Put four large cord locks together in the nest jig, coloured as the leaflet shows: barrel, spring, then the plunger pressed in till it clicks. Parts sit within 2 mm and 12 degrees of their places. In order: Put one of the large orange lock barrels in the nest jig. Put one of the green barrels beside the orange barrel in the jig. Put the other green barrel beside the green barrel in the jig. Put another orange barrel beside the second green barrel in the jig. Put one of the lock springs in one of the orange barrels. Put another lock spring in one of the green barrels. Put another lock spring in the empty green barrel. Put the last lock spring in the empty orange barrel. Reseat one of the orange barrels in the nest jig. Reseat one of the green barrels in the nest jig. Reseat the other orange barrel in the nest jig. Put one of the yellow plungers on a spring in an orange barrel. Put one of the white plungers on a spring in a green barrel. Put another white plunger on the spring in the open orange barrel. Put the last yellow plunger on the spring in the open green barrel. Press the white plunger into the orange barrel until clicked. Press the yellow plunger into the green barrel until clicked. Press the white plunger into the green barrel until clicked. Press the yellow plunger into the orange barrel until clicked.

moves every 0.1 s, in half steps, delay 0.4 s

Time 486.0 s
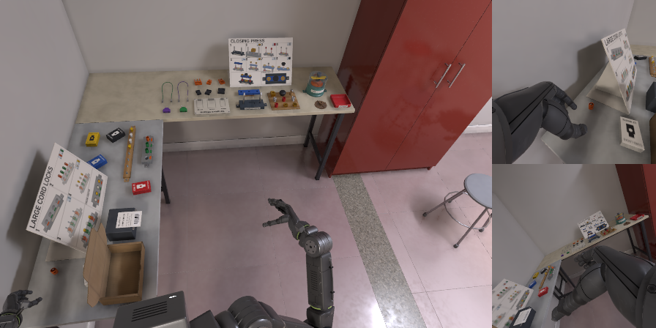C550 R532738393408532524525499597081t513490603i518589604m503590605r489590602l476588586e569774302 L338787338530580552587499451019t513483605i513439606m506464562r492466555l482467549e363768231

L471586577503502501500
L478574559503502501500
L486556537
L493534519
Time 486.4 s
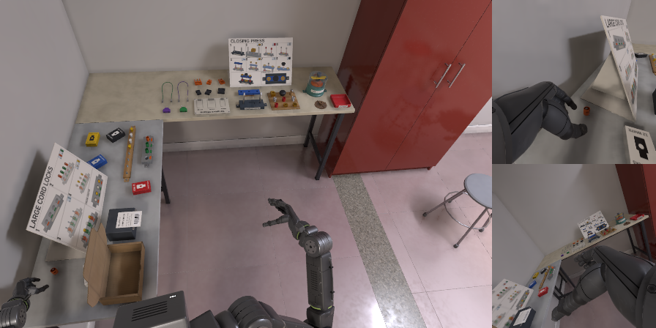C550 R532738393408532524525499597081t513490603i518589604m503590605r489590602l476588586e569774302 L333801353532579553586499449019t513483605i513439606m506464562r492466555l482467549e365773247

L497518507
L498508501
hold
hold
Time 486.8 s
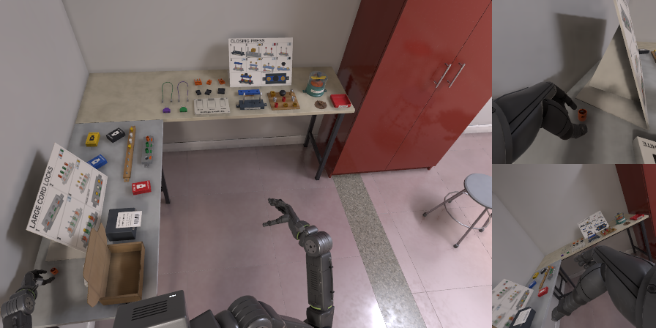C550 R532738393408532524525499597081t513490603i518589604m503590605r489590602l476588586e568775302 L329814365534578553585500447019t513483605i513439606m506464562r492466555l482467549e368775262

hold
hold
L497502502
L495510510
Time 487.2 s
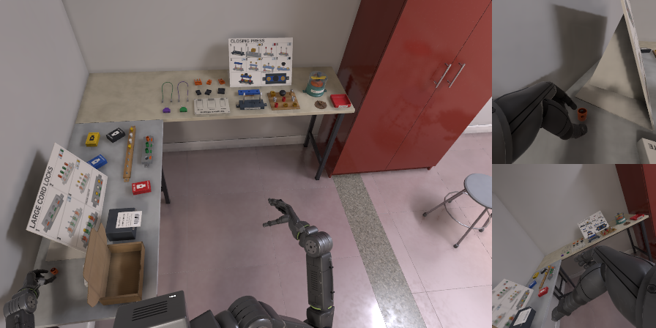C550 R532738393408532523525499597081t513490603i518589604m503590605r489590602l476588586e568775302 L328816365533578553585500447019t513483605i513439606m506464562r492466555l482467549e368775263

L490526525
L488542538
L489540535
L495528522t500496500i500504500
L498514508t500494500i500506500
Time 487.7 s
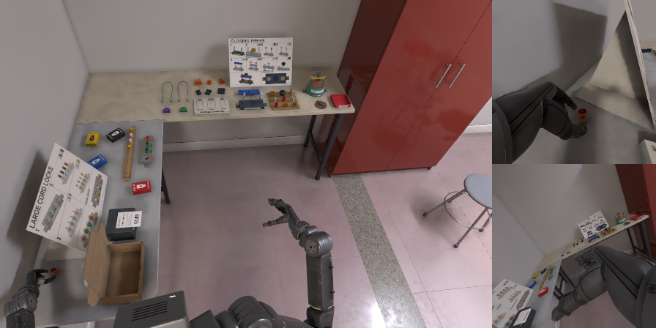C550 R532738393408532524525499597081t513490603i518589604m503590605r489590602l476588586e568775302 L328818367533578553585500447019t513483605i513439606m506464562r492466555l482467549e369775266

L501506502t500494500i500506500
Lt500494500i500506500
Lt500495500i501506500
Lt500495500i501506500
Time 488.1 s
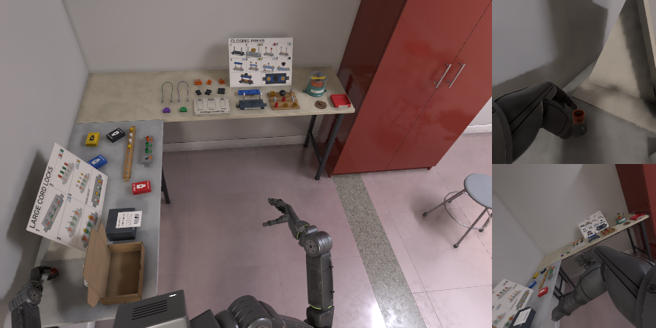C550 R532738393408532523525499597081t513490603i518589604m503590605r489590602l476588586e568775302 L326823372533578553585500447016t513481605i513440606m506464562r492466555l482467549e370773273

Lt500494500i501506500
Lt500496500i500505500
Lt500495498i500506498
Lt500490496i501510496m500500498r500500497l501500498
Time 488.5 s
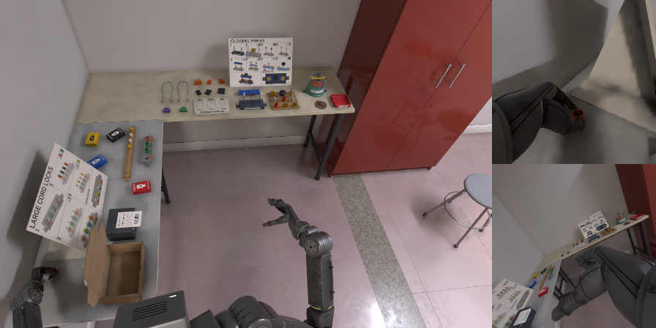C550 R532738393408532523525499597081t513490603i518589604m503590605r489590602l476588586e568775302 L326824372533578553585500447006t513474605i513448606m506464562r492466555l482467549e371773274

Lm500500497
Lt501488497i502510497
Lt501489497m500500497r500500498l501500498
Lm500500497r500500498
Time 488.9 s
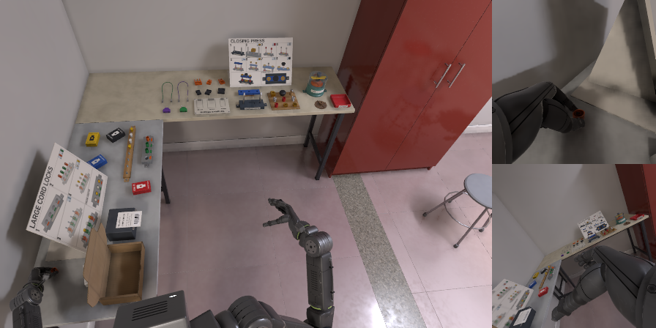C550 R532738393408532523525499597081t513490603i518589604m503590605r489590602l476588586e568775302 L326824372533578553585500447003t513473605i513450606m506464562r492466555l482467549e370773274

Lt501491497i501509497r500500498l500500498
L500498496t500494498i500506498m500500497r499500498l500500498
Li500505498m500499498l500499499
Lt501494499m500499500r499499499l500499500
